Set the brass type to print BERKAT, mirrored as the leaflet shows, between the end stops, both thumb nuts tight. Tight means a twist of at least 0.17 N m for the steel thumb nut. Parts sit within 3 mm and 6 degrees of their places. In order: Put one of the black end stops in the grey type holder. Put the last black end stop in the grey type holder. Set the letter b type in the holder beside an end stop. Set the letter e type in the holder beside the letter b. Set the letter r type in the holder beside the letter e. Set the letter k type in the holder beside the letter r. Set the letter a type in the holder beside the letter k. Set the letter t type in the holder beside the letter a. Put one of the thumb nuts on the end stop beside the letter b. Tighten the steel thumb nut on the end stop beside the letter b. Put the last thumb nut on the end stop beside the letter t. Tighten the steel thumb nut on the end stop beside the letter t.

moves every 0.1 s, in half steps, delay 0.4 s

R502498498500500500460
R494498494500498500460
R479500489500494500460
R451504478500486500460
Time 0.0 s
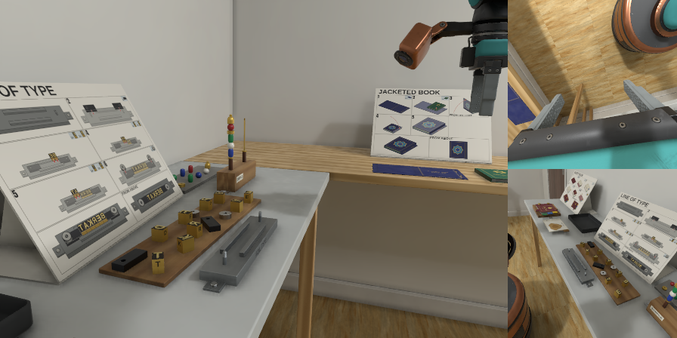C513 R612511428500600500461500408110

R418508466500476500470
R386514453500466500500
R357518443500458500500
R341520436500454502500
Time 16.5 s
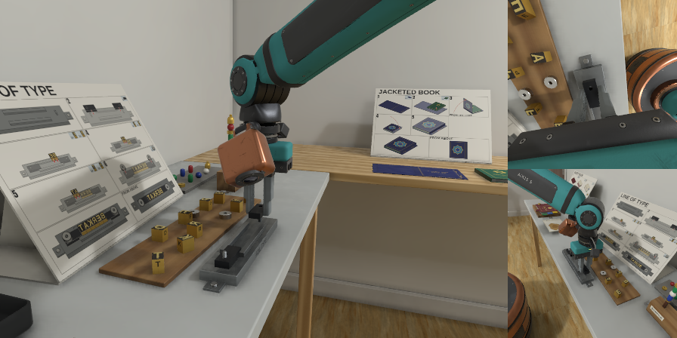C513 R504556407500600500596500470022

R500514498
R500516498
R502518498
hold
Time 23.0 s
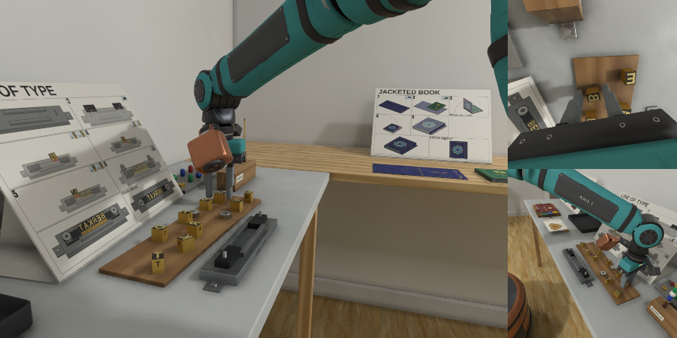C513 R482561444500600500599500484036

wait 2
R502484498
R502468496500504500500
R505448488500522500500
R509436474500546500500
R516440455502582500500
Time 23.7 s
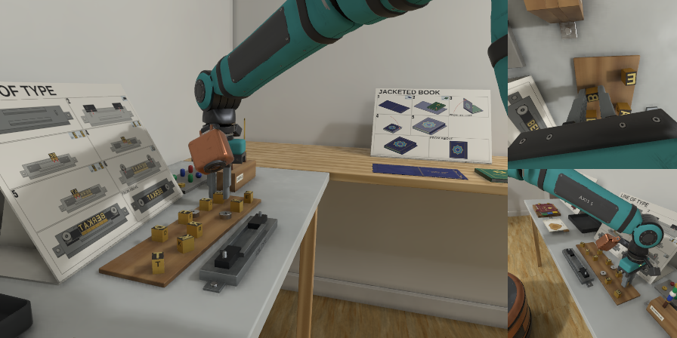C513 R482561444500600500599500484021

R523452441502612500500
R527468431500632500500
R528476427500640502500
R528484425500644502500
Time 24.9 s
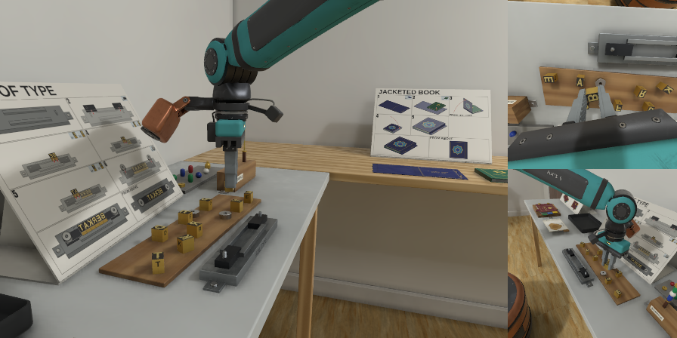C513 R491548422500600500487500401021

R529504429500638500500
R525508437500622500500
R521512445500604500500
R516516459500576500500
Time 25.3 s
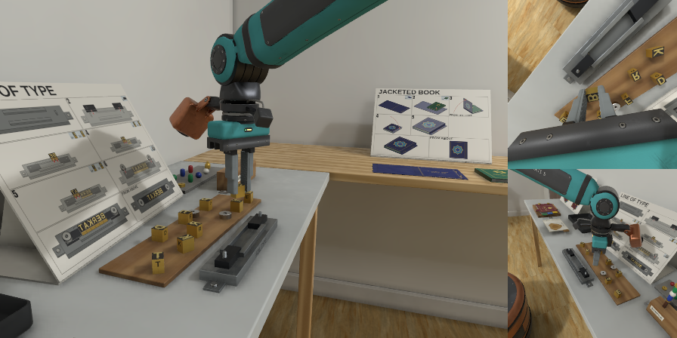C513 R495548410500600500420500440021

R511516473500550500500
R505510486500526500500
R504504492500512500500
hold
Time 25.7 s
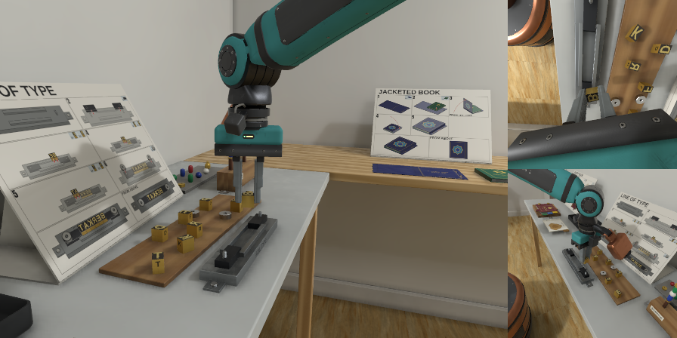C513 R499549400499600500400499507021

hold
hold
hold
R502502498
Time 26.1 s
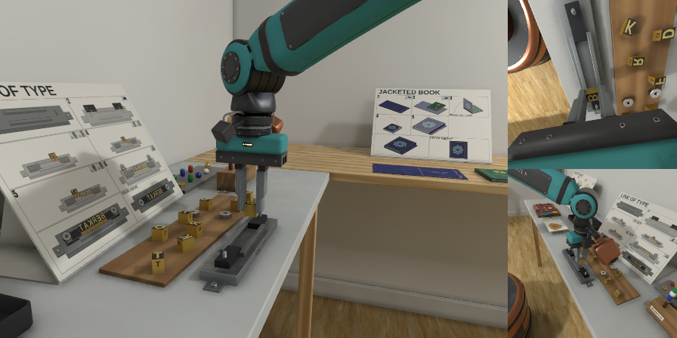C513 R501552397500600500404499529021

R502508496
R502518496500502498500
R500522498
R500522500
R502518500
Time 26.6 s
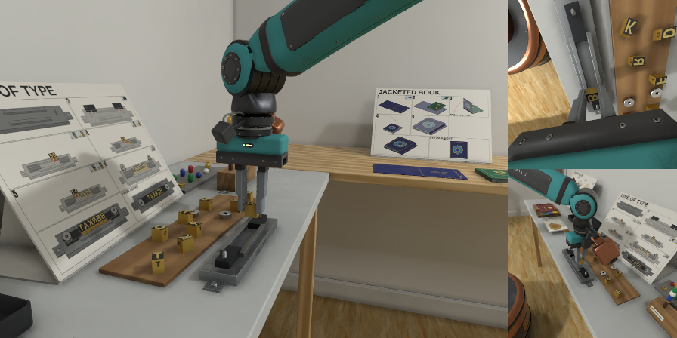C513 R501552397500600500404499529021

R502514500
R502512500
R502512500
R502510500
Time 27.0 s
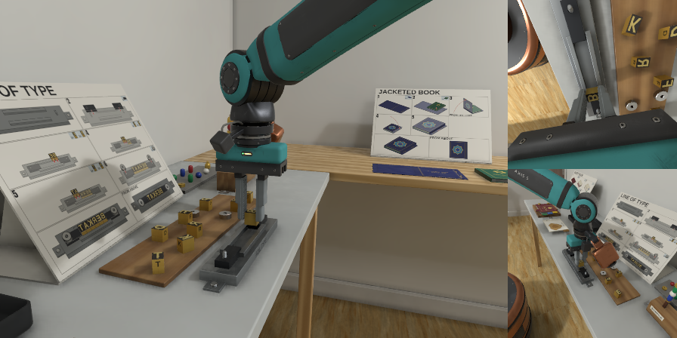C513 R501556397500600500405500530021

hold
hold
R500498498
hold
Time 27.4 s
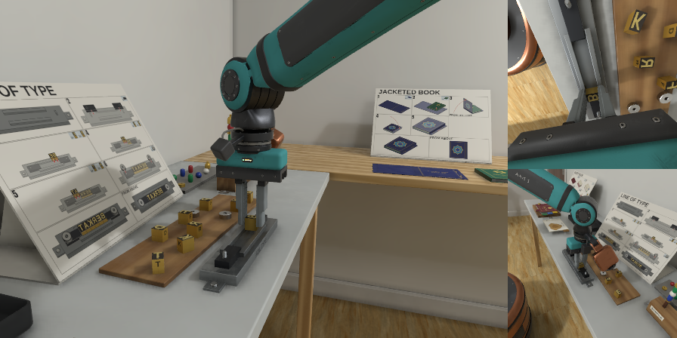C513 R501558397500600500405500530021

hold
R500498498500500500515
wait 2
R502498498
hold
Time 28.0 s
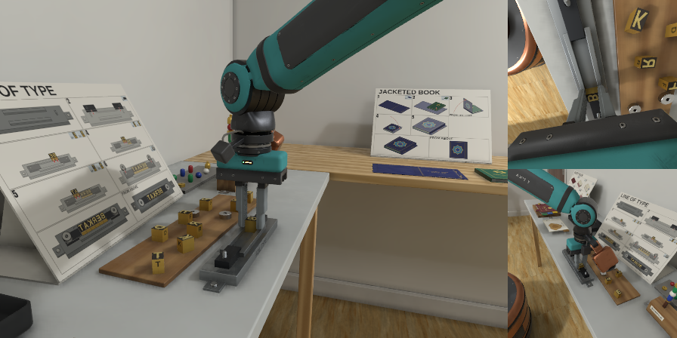C513 R501559397500600500405500530025

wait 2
R500484498
R500470502502504500500
R499452524502524502500
R499446552502548502500
R496450588500580500500
R492460617498604500500
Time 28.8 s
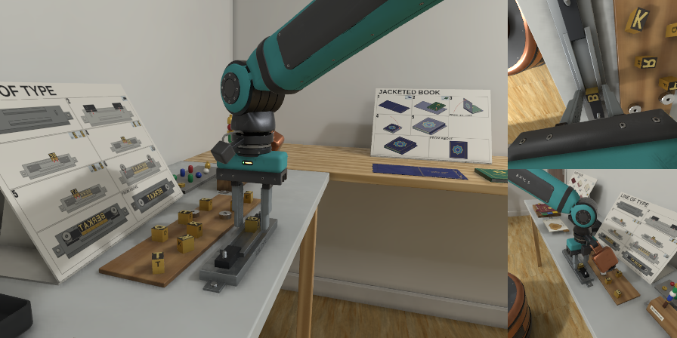C513 R501559397501600500405500530036

R491474635498618500500
R491482641500624500500
R493492639500624500500
R493498635502622500500
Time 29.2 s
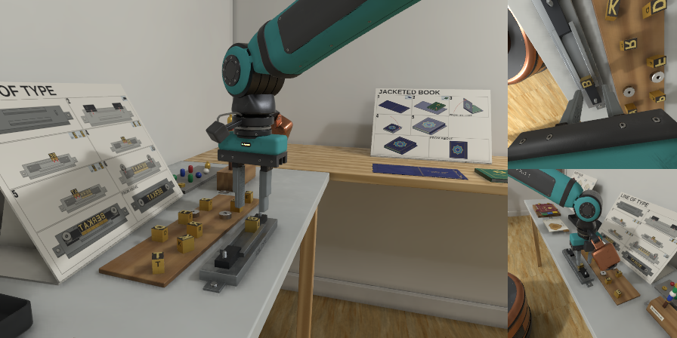C513 R501551404500600501413499549036

R494506620502608500500
R495512600500592500500
R497518572500564500500
R498520544500542500500
